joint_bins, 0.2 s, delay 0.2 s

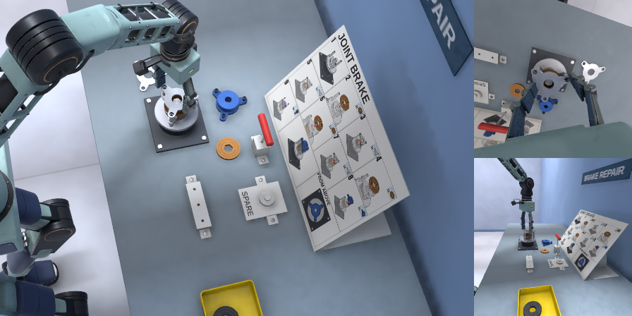R joints -4 30 23 103 -14 49 3, 482 183 943, 0 1 -100, -51 86 1, 79. Torso joints 353. Base. Camera 278 -641 2384, 19 39 -90, 96 -25 9

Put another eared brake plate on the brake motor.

128 128 128 128 128 128 128 123 128 128 128 128
